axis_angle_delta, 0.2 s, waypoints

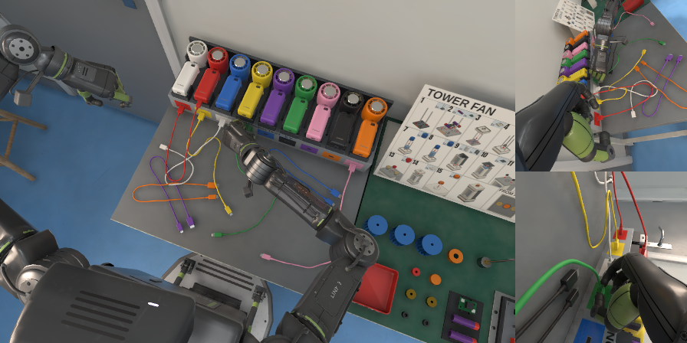R 561 54 31, 76 1 -65, 0 100 1, 4, tips 18 33 106, 18 61 109, 7 43 65, -10 41 58, -21 40 52. L 431 337 222, 0 -1 -100, -28 96 -1, 26, tips 16 -19 106, 16 -75 107, 6 -44 74, -10 -40 66, -21 -39 59. Base. Camera 167 -133 951, 30 10 -95, 35 -94 1

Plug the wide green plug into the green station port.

right position: 0.7 -0.3 -0.1; rotation: 0.59 0.13 0.80 0.7; gripper: 0.0; thumb: 0.4 2.9 -2.1; index: 0.7 -2.9 -2.4; middle: 0.0 0.1 -0.2; ring: 0.0 0.1 -0.2; little: 0.0 0.1 -0.1
left position: 0.0 0.0 0.0; rotation: 0.67 0.74 -0.08 0.1; thumb: 0.0 0.0 0.0; index: 0.0 0.0 0.0; middle: 0.0 0.0 0.0; ring: 0.0 0.0 0.0; little: 0.0 0.0 -0.1
